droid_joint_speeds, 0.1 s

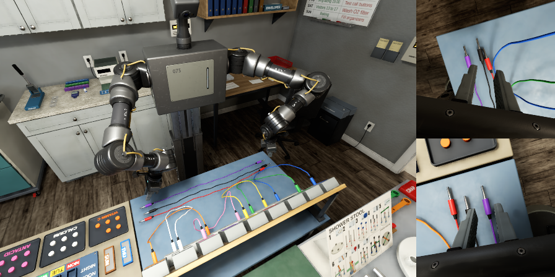R joints 71 19 -137 116 -77 -34 106, 299 -322 88, 1 -43 -90, -100 -4 0, 27. L joints 82 44 -125 124 -74 -23 57, 324 375 163, -10 25 -96, 91 -38 -19, 27. Torso joints 928. Base. Camera 952 -230 944, -72 27 -64, 36 93 -1

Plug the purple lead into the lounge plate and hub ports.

[0.00, 0.01, 0.00, 0.00, 0.00, 0.00, -0.01, 0.76, -0.16, -0.58, -0.50, 0.18, -0.04, -0.33, 1.56, 0.76, -0.002, 0.000, 0.000, 0.00]
